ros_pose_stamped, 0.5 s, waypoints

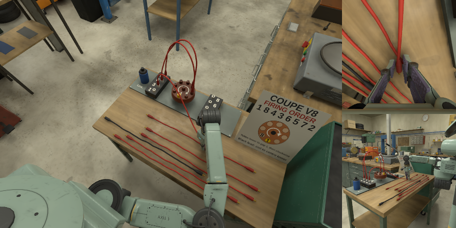R 657 -202 24, -7 -12 -99, 86 -51 0, 19. Base. Camera 320 -214 851, 42 27 -86, 53 -85 -1
pose: {position: {x: 0.6566, y: -0.2022, z: 0.0239}, orientation: {x: 0.865, y: 0.496, z: -0.063, w: 0.035}}
gripper: {position: 0.0192}
base: {forward: 0.0000, left: 0.0000, turn_left: 0.000}

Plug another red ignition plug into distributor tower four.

pose: {position: {x: 0.6565, y: -0.2021, z: 0.0237}, orientation: {x: 0.865, y: 0.496, z: -0.062, w: 0.034}}
gripper: {position: 0.0000}
